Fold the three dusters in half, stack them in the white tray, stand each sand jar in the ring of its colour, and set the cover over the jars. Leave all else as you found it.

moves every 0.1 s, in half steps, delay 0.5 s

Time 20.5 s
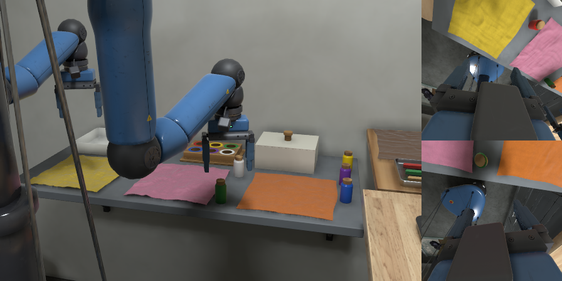C519 R505602504500600500600500507094e460567443 L401582559500600500600500506094e373548488

hold
R497500505500496500500 L500500498500502500500
R489498510500490500496 L502502498500506500496
R481498519500482500500 L503506495500514500500
R472498529500474500500 L503510491500520500500
R467500534500468500500 L503510491500522500500
R465500534500466500495 L505510491500522500495
R467498534500466500500 L505512491500522500500
R467498534500468502500 L505512491500522500500
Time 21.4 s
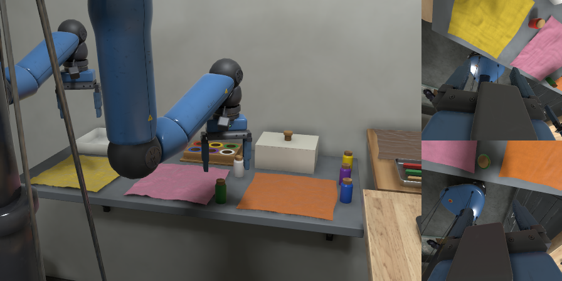C519 R503602506500600500599500512090e460567443 L401583559500600500600500503090e373548488

R467498534500468502500 L505510491500522500500
R467498534500468500495 L505510491500522500495
R467500534502468500500 L505510491500522500500
R467498536502468502500 L504512489500522500500
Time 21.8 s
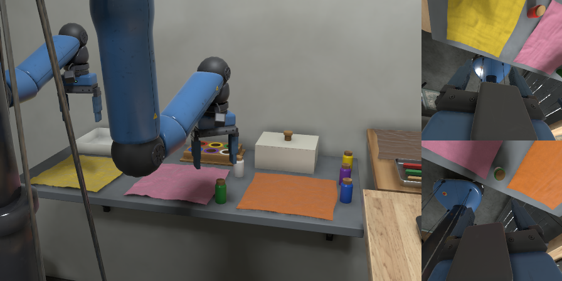C519 R496602513500600500594500535085e461567445 L402585557500600500599500486085e373549486

R467498534500468502500 L504512489500522500500
R467498534500466500495 L505510491500522500495
R467500534500466500500 L503510491500522500500
R467500534500468500500 L503510491500522500500
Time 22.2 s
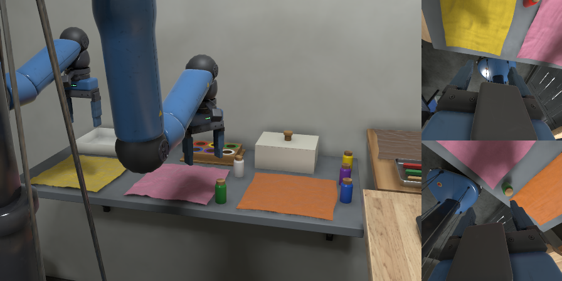C519 R489601520500600500582500557080e462567449 L403587555500600500595500470080e373551485

R467498536500468500500 L505510491500522500500
R467498534500468500495 L505510491500522500495
R467498534502468502500 L505512491500522500500
R467498534502468502500 L505510491500522500500
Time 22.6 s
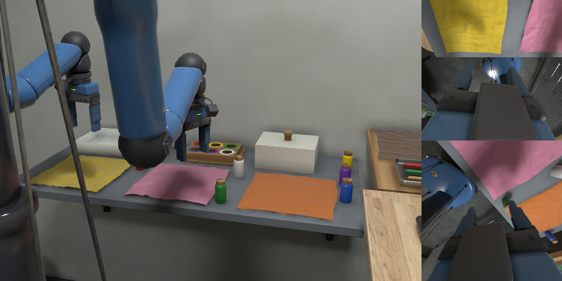C519 R481601528500600500565500576075e463566453 L404590553500600500589500454075e373552483

R467498534500468500500 L504510489500522500500
R467498534500468500495 L505510491500522500495
R467498536500468500500 L505512491500522500500
R467498534500468500500 L503512491500522500500
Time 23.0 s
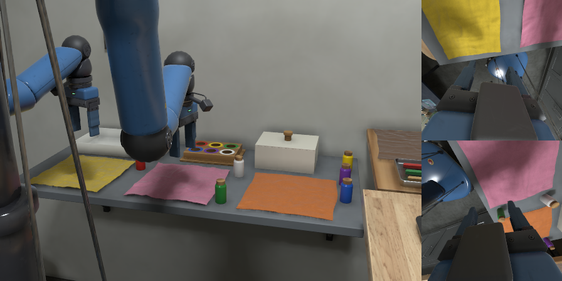C519 R474601536500600500544500590070e463566460 L405593551500600500580500440070e373553481

R467500534500468500500 L503510491500522500500
R467498534500468502495 L505510491500522500495
R467498534500466502500 L505510491500522500500
R467498534502466500500 L505510491500522500500
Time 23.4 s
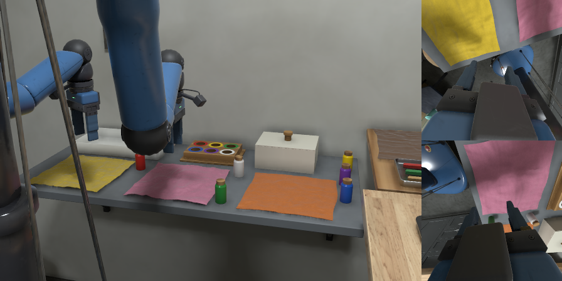C519 R467601543500600500521500598065e462564466 L406595549500600500568500427065e373554479

R467498534502468500500 L505510491500522500500
R467498534500468500496 L504512489500522500496
R472498529500472500500 L503510491500518500500
R479498522500480500500 L503506495502514500500
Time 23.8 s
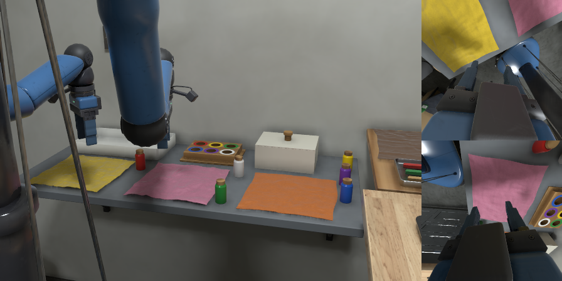C519 R460601551500600500496500600060e461562473 L407598547500600500555500416060e373555477

R488500512500490500500
L500500498500502500500
hold
L500500498
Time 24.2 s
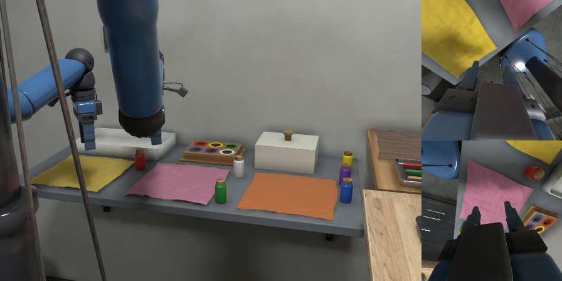C519 R452601558500600500471500596056e458559480 L408600545500600500540500408056e373556475

hold
B501498496
B505494487
B510489474
B515484461
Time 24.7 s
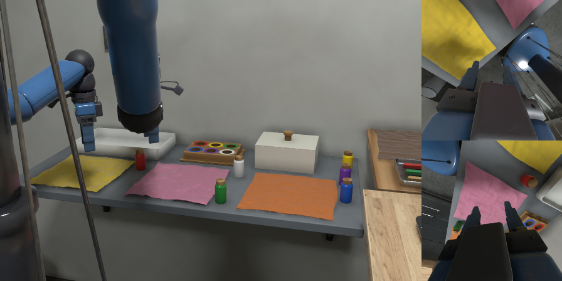C519 R450601561500600500465500594056e457558483 L408601545500600500536500407056e372556475

B518478450
R507504503500498502500 B522473441
R504502501 B524470434
B525469429
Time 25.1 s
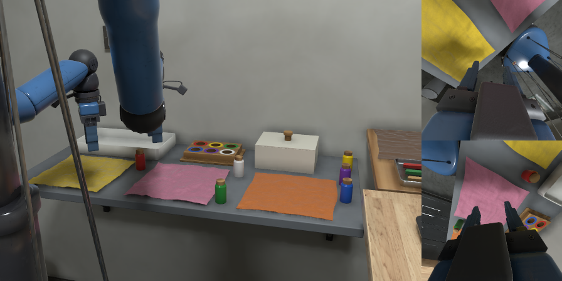C519 R455600560501600500468500595056e459558483 L412600546500600500533500406056e374557476

B525467426
B526467425
B525468427
B524470432
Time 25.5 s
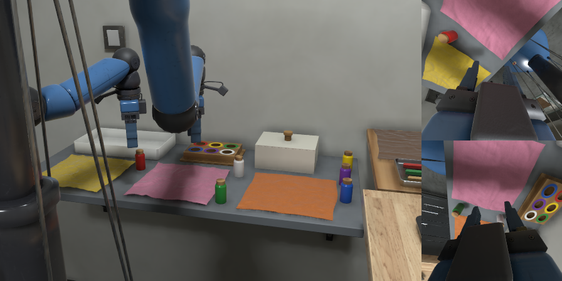C519 R487601561500600500482500598056e476558483 L443601553500600500518500402056e391557488

B522473438
B519477446
B515482457
B511487469
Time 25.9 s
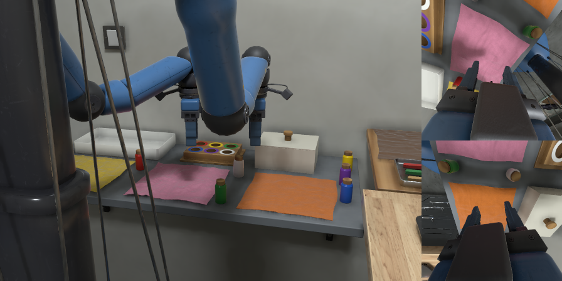C519 R531601551500600500505500600056e503558478 L486601553500600500495500400056e421556502

B507492482
hold
hold
R496512501 L496512501 B500500500
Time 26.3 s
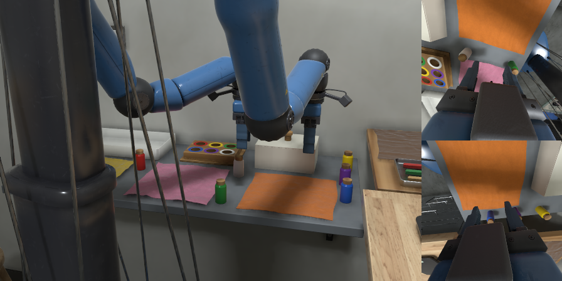C519 R564601536500600500523500597056e524558468 L520601547500600500477500403056e448556508

R498530500 L498530500
R502550500 L502552500
R504566501 L504566501
R504574501 L504572501
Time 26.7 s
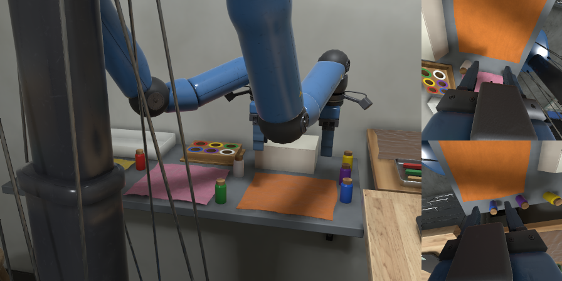C519 R572601531500600500527500596056e530558465 L528601544500600500473500404056e458556509

R500572500 L500572502
R498570500 L498572500
R500568502 L500570500
R500554502 L502554500
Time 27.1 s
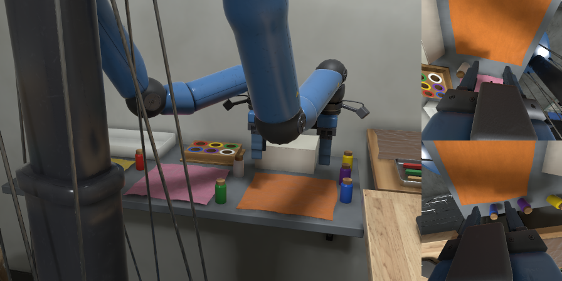C519 R571609531500600500527500596056e530559464 L528609544500600500473500404056e457557509

R502536500 L502536500
R500518500 L502518500500500498500
R500504500 L500504500
hold
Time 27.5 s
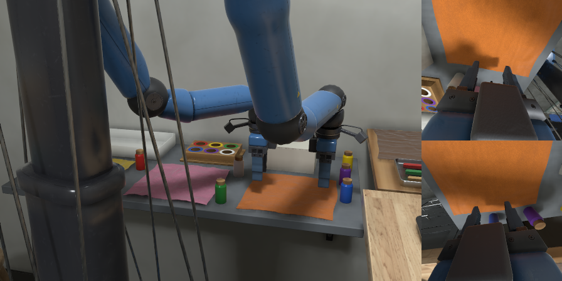C519 R572626532500600500527500596056e530559464 L528626544500600500473500404056e457557509

hold
hold
hold
R500502498 L500502500
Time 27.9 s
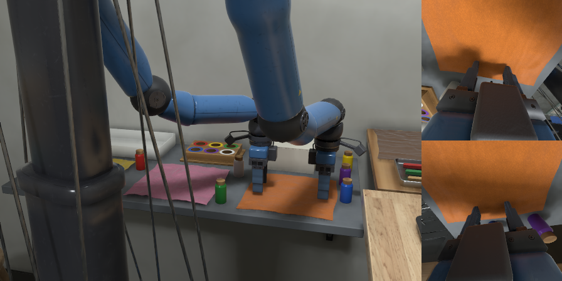C519 R572633532500600500527500596056e531558465 L529633544500600500473500404056e459556510

R500504498
L500502500
R500502500 L500502500
R500504502 L500502500
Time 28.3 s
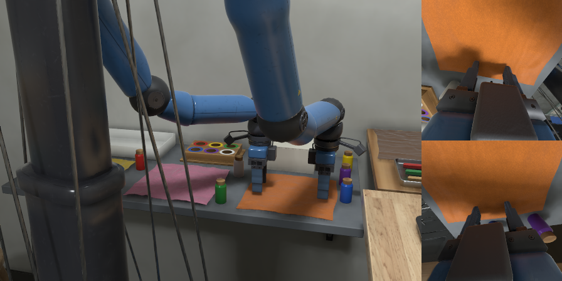C519 R572632532500600500527500596056e531558465 L529632544501600500473500404056e458556510

R500504500 L500502500
R500504500 L500502500
R500506500 L500502500
R500506500 L500502500
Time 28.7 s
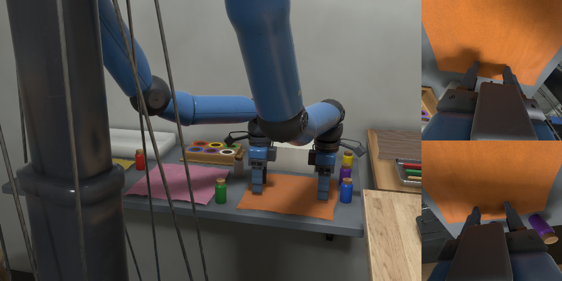C519 R572633532500600500527500596056e531558465 L529633544501600500473500404056e459556510

R500506500 L500502500
R500506500 L500502500
R500506500 L500502498
L500504498
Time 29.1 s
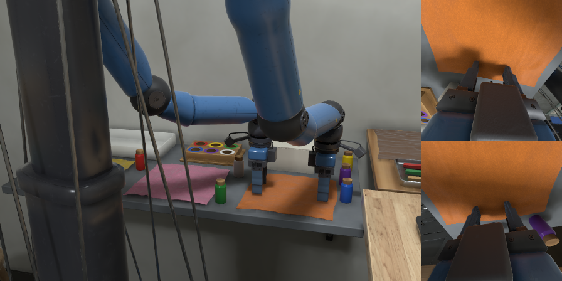C519 R572634532500600500527500596056e531558465 L529634544501600500473500404056e459556510

hold
L500500502
hold
hold
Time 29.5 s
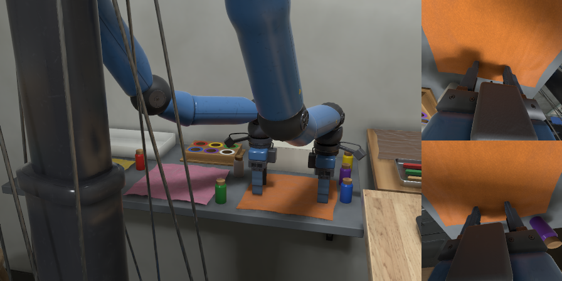C519 R572635532500600500527500596056e531557466 L529634544501600500473500404056e459555510

L500502500
L500504500
hold
L502502502
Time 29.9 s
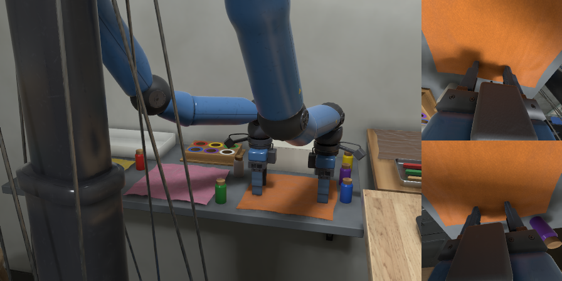C519 R572635532500600500527500596056e531557466 L529634544501600500473500404056e459555510

L502504502
hold
hold
L500504500
L500506500
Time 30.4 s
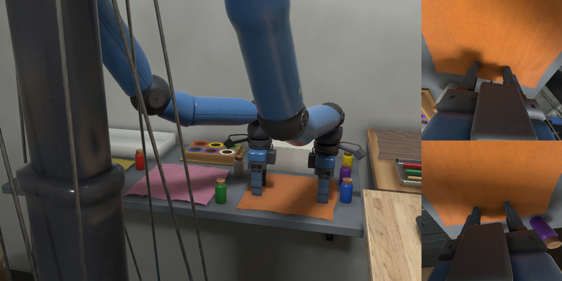C519 R572635532500600500527500596056e531557466 L528635544501600500473500404056e459556510

hold
R500506500
hold
hold
R500506500500500500500
hold
hold
R500506500500500500494 L500506500500500500494
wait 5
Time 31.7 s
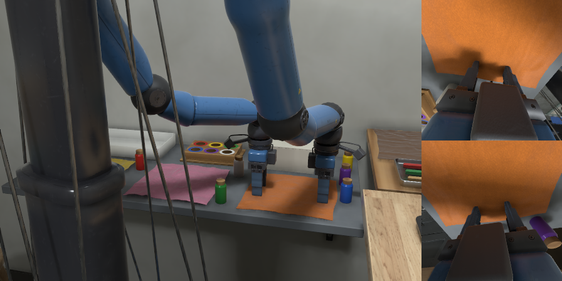C519 R572635532500600500527500596056e531557466 L529635544500600500473500404056e460555510

R500506500500500500494 L500506500500500500494
hold
hold
hold
R500506500500500500493 L500506502500500500494
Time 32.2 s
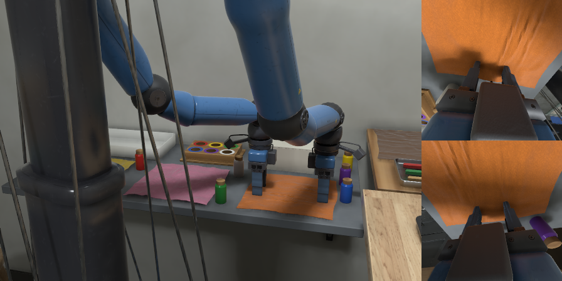C519 R572635532501600500528500596051e531557466 L529635544500600500473500404051e460555510

hold
hold
L500506500500500500497
R500508500
hold
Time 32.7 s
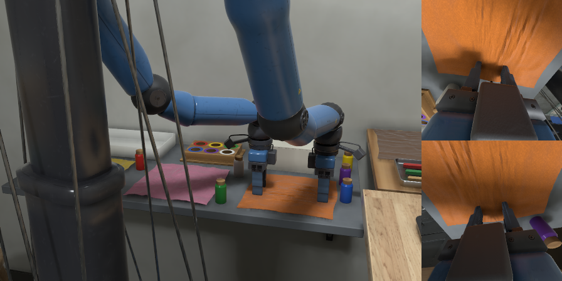C519 R572635532501600500528500596046e531557466 L529635544500600500473500404046e460555510

R500506500500500500494 L500506500500500500496
hold
L500508502500500500497
hold
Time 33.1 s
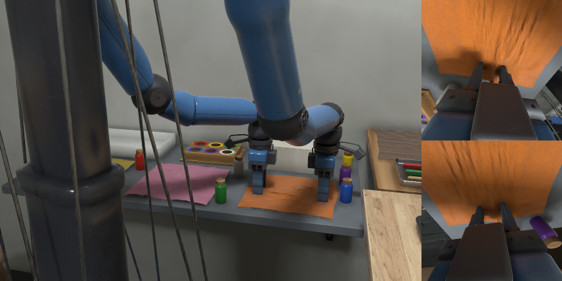C519 R572635532501600500528500596040e531557466 L529635544500600500473500404038e460555510

L500506500
hold
R500506500500500500493 L500506502500500500495
hold
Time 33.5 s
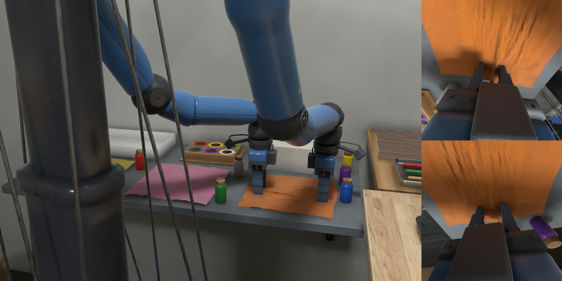C519 R572635532501600500528500596040e531557466 L529635544500600500473500404035e460555510

hold
hold
R500508500500500500494 L500506500500500500494
hold
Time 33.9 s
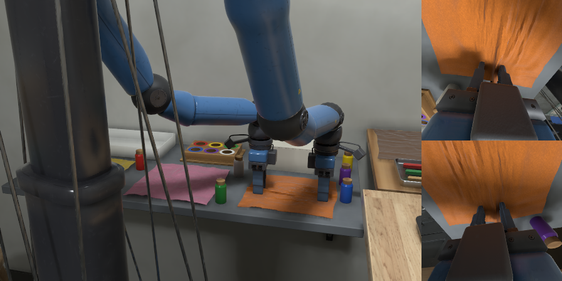C519 R572635532501600500528500596035e531557466 L529635544500600500473500404033e460555510

R500506500
hold
R500506502500500500494 L498506500500500500494
hold
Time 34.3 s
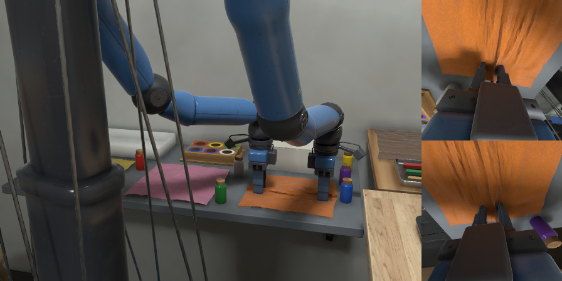C519 R572635532501600500528500596024e531557466 L529635544500600500473500404023e460555510

R500508500
R500506500
R500506500500500500493 L498508500500500500493
hold
hold
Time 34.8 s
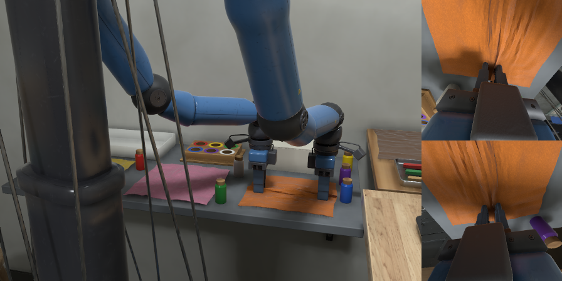C519 R572635532501600500528500596018e531557466 L529635544500600500473500404018e460555510

L500506502
R500508500500500502496 L500506502500500500495
hold
hold
R500506500
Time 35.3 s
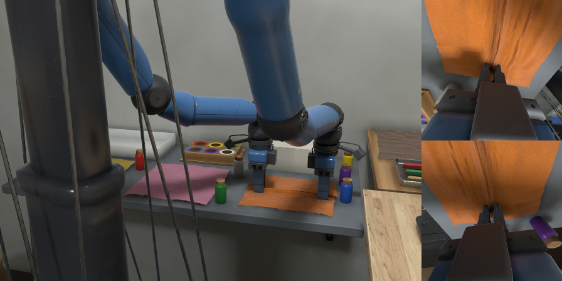C519 R572635532501600500528500596012e531558466 L529635544501600500473500404013e460555510

hold
L498508502
R500508500
R500508502500500500495
L498506502
hold
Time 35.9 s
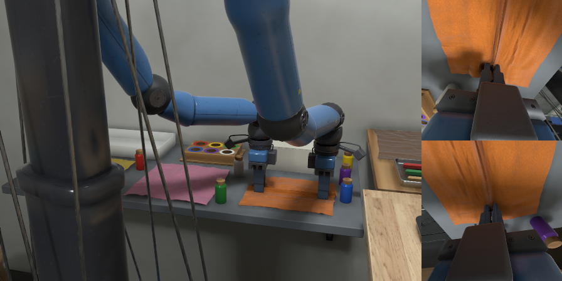C519 R572635532500600500528499596008e531557466 L529635544501600500473500404009e460555510

hold
R500506500 L498508502
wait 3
R500508500
L498506502
hold
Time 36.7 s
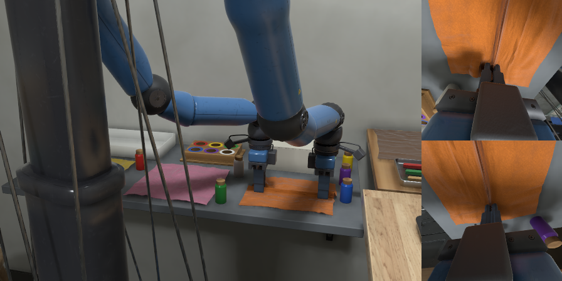C519 R572635532500600501528499596003e531558466 L529635544501600500473500404009e460555510

L498508502
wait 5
R500506500 L498506502
hold
R500508500 L498508502
hold
hold
hold
R500508500498500500500 L498506502
hold
L498508502
R500506500
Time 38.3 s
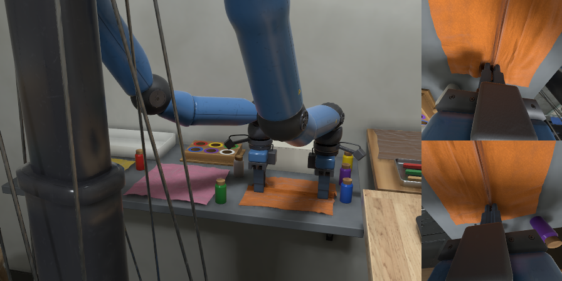C519 R572635532500600501528499596003e531558466 L529635544501600500473500404009e460555510

hold
hold
R500508500
L498506502
hold
hold
L498508502
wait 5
L498506502
hold
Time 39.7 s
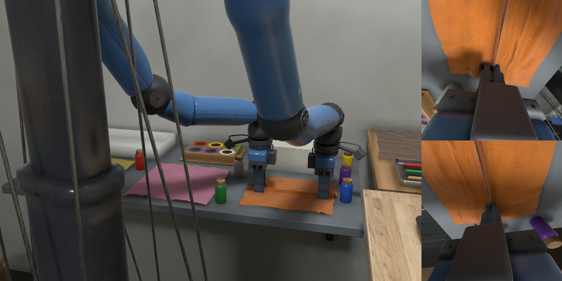C519 R572635532500600500528500596003e531557466 L529635544501600500473500404009e460555510

hold
R500506500 L498508502
hold
R500508500
hold
L498506502
hold
L498508502
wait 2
R500506502 L498506502
R500504502 L498504502
R500500502 L498500502500500502500
R500496502 L499498504
R500494500 L500494502
R500490498 L498490500
R500480498502500500500 L498482498504502501495
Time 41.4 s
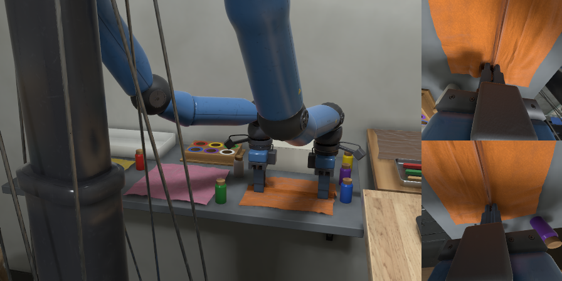C519 R572635532500600500528500596003e531557466 L529635544501600500473500404009e459555510

R500472500506500499500 L498472500506502499500
R498464500508500499500 L498462500506500499500
R498458500508500499500 L498458500506500499500
R498458500506500497500 L498458500508500499500
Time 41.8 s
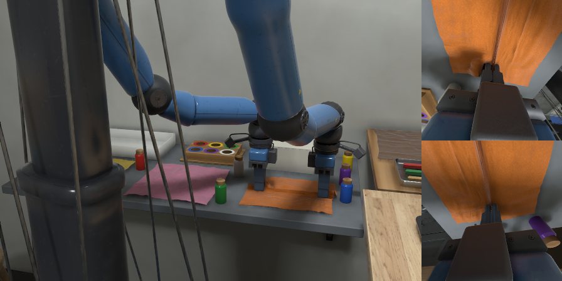C519 R572635532500600500528500596003e531558466 L529634545500600500473500404006e460555510

R498458500506500497500 L498458500508500497500
R498456500508500499500 L498458500508500497500
R498458500508500499500 L498456500508500499500
R498456502508500499500 L498456500508500499500
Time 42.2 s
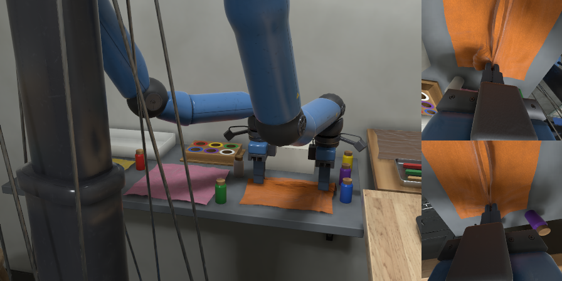C519 R572628532501600504528496596003e529559463 L528628544500600504472504404004e457557508

R497456505508500499500 L498456502508500499500
R497452507513500496500 L499452508513500496500
R498448512519500493500 L500448514519500495500
R500446514521500494500 L498446514521500494500
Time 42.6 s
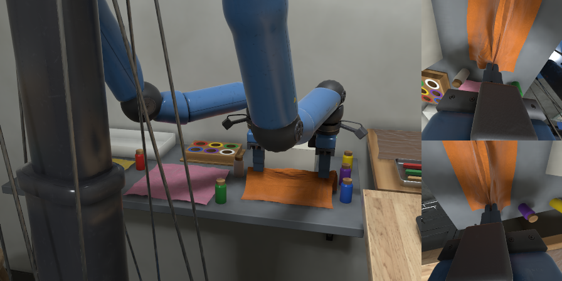C519 R571618532503599510528490596003e527561459 L528618545503599510472510404002e454559506

R500446514521500494500 L498444514521500494500
R501444516521500494500 L501444516521500494500
R499448516519500495500 L503448516521500494500
R500458514515500495500 L500458512515500495500
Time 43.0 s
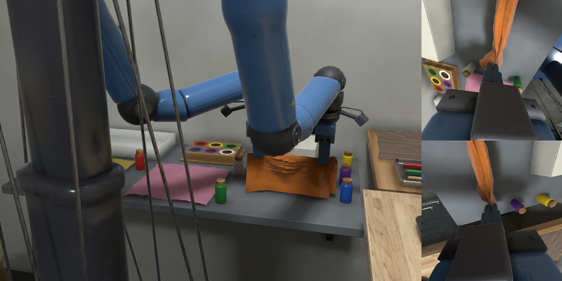C519 R571608533505598518527481594003e526562456 L528608546505598519473519406002e452560504

R500472510512500496500 L499472508512500496500
R501486504 L501486504
L500496502
R500498500
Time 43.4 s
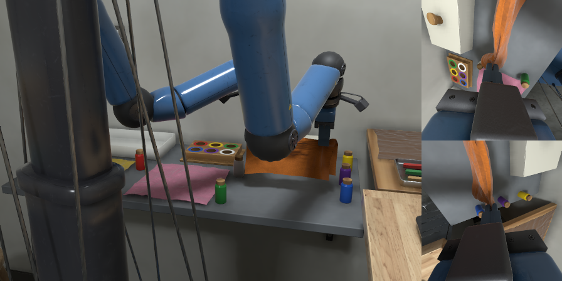C519 R571595537510594534526465590003e524563453 L528595549509594534474535410002e450561502

L500500500
hold
hold
hold
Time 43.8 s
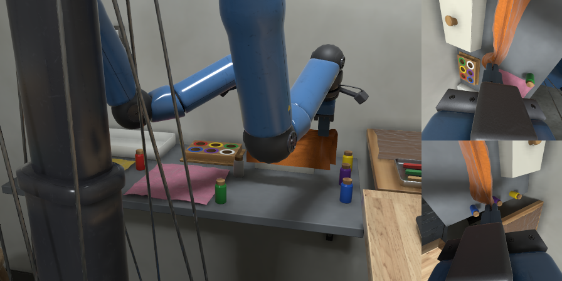C519 R571590538512591540525458587003e523564452 L528590551511591541474542413002e449561501

hold
hold
hold
hold
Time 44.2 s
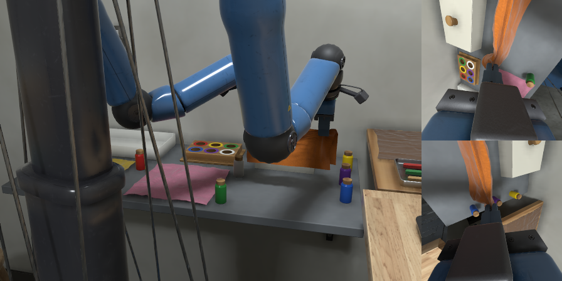C519 R571590538512591540525458587003e523564452 L528590551511591541474542413002e450561501

R500500500502500500500
B500501501
B502505509
B506514523
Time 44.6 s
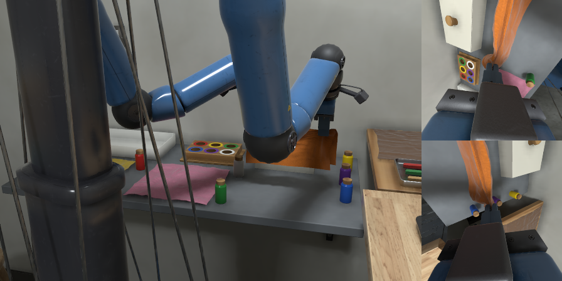C519 R571590538512591540525458587003e523564452 L528590551511591541474542413002e450561501

B510523538
B513532551
B515538561
B516542568
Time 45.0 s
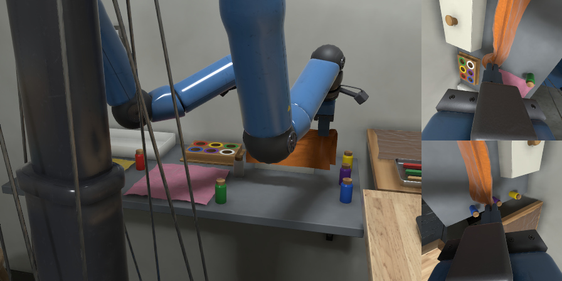C519 R571590539511591541525458587003e523564452 L527590551511591541475542413002e449561501

B516543571
B515542570
B514539564
B513534557
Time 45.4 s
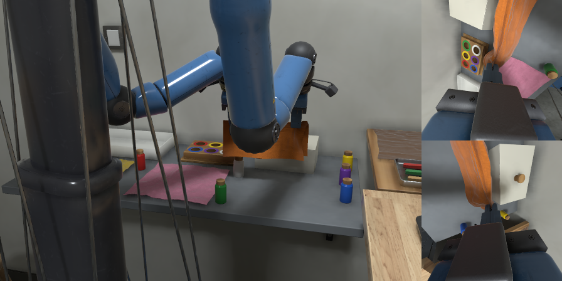C519 R551591562506591542514457589003e516564467 L507590569505591542486542410002e438561508

B511527546
B508519533
B504510518
hold
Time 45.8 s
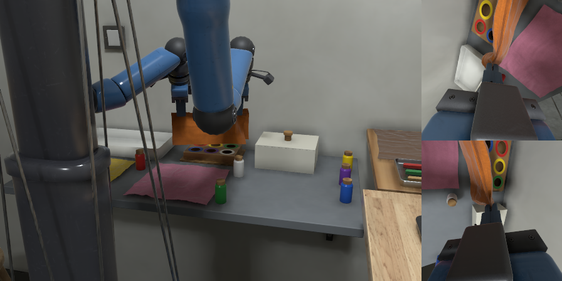C519 R510591597497591542494458591003e497564495 L465591594497591542505542409002e412561519

hold
hold
R500500500500498500500
R494500503
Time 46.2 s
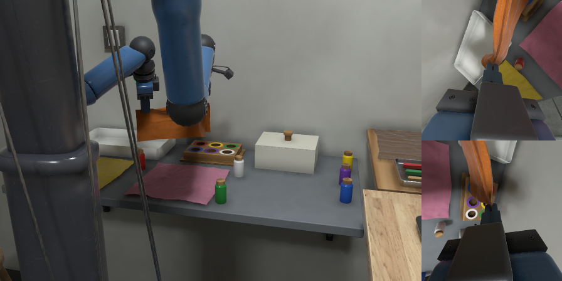C519 R483591612492591541483458589003e481564512 L439591604492591541517542411002e393561523

hold
hold
hold
hold
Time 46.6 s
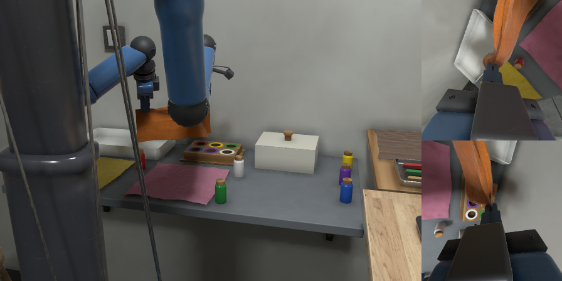C519 R484590611491590542483457589003e481564512 L440590603491591542517542411002e393561523

hold
hold
hold
hold
